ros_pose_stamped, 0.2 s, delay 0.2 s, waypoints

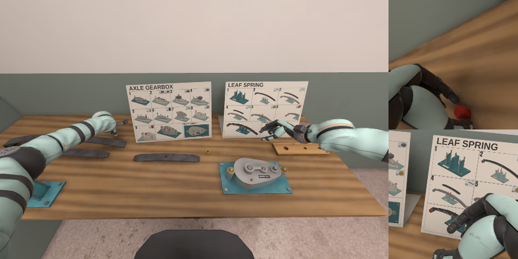R 471 -272 192, 11 63 -77, 98 -18 0, 15, tips 12 20 104, 13 59 105, 5 37 62. L 623 450 15, 1 0 -100, -71 -71 0, 15, tips 13 -20 105, 13 -59 105, 5 -37 62. Base. Head 0 41. Camera 123 0 588, 69 0 -73, 0 -100 0
right_pose: {position: {x: 0.4709, y: -0.2719, z: 0.1915}, orientation: {x: -0.721, y: -0.603, z: -0.260, w: 0.221}}
right_gripper: {position: 0.0154}
right_thumb: {thumb_x: 0.0123, thumb_y: 0.0197, thumb_z: 0.1043}
right_index: {index_x: 0.0129, index_y: 0.0587, index_z: 0.1054}
right_middle: {middle_x: 0.0054, middle_y: 0.0367, middle_z: 0.0619}
left_pose: {position: {x: 0.6235, y: 0.4501, z: 0.0155}, orientation: {x: -0.924, y: 0.383, z: -0.003, w: 0.001}}
left_gripper: {position: 0.0153}
left_thumb: {thumb_x: 0.0126, thumb_y: -0.0199, thumb_z: 0.1047}
left_index: {index_x: 0.0130, index_y: -0.0590, index_z: 0.1050}
left_middle: {middle_x: 0.0053, middle_y: -0.0366, middle_z: 0.0621}
base: {forward: 0.0000, left: 0.0000, turn_left: 0.000}
head: {pan: 0.001, tilt: 0.722}

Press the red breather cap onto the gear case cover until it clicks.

right_pose: {position: {x: 0.4713, y: -0.2718, z: 0.1915}, orientation: {x: -0.719, y: -0.606, z: -0.260, w: 0.221}}
right_gripper: {position: 0.0159}
right_thumb: {thumb_x: 0.0125, thumb_y: 0.0198, thumb_z: 0.1043}
right_index: {index_x: 0.0128, index_y: 0.0593, index_z: 0.1054}
right_middle: {middle_x: 0.0053, middle_y: 0.0367, middle_z: 0.0617}
left_pose: {position: {x: 0.6235, y: 0.4502, z: 0.0156}, orientation: {x: -0.924, y: 0.383, z: -0.004, w: 0.001}}
left_gripper: {position: 0.0056}
left_thumb: {thumb_x: 0.0127, thumb_y: -0.0278, thumb_z: 0.1047}
left_index: {index_x: 0.0131, index_y: -0.0535, index_z: 0.1051}
left_middle: {middle_x: 0.0052, middle_y: -0.0366, middle_z: 0.0619}
base: {forward: 0.0005, left: 0.0002, turn_left: 0.000}
